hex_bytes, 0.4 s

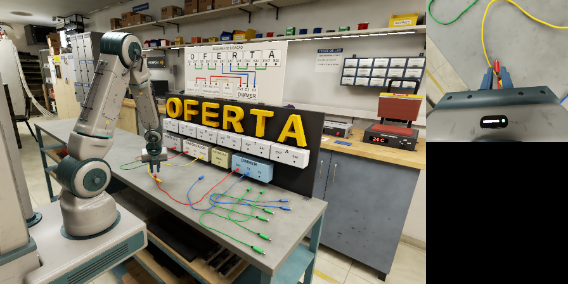R -265 455 1021, -12 91 39, 96 0 28, 17. Base. Camera 1363, 1 29 96, 100 -2 0

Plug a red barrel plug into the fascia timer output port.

7FD8019147EE73C7F3D75800800800
